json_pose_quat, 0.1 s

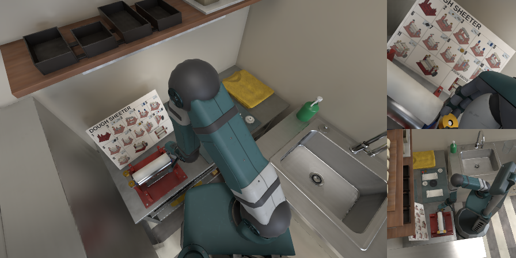R 340 286 180, -5 7 -100, 81 59 0, 16, tips 10 31 123, 23 58 124, 5 65 125. Base. Camera 8 175 971, 53 0 -85, 1 -100 0
{"arm": {"position": [0.340, 0.286, 0.180], "rotation": [0.039, -0.454, -0.890, -0.021], "gripper": 0.016, "thumb": [0.010, 0.031, 0.123], "index": [0.023, 0.058, 0.124], "middle": [0.005, 0.065, 0.125]}, "base": [0.000, 0.000, 0.000]}

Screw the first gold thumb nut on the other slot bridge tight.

{"arm": {"position": [0.342, 0.283, 0.180], "rotation": [0.074, -0.510, -0.855, -0.047], "gripper": 0.001, "thumb": [0.022, 0.065, 0.107], "index": [0.021, 0.045, 0.118], "middle": [0.005, 0.044, 0.116]}, "base": [0.000, 0.000, -0.001]}
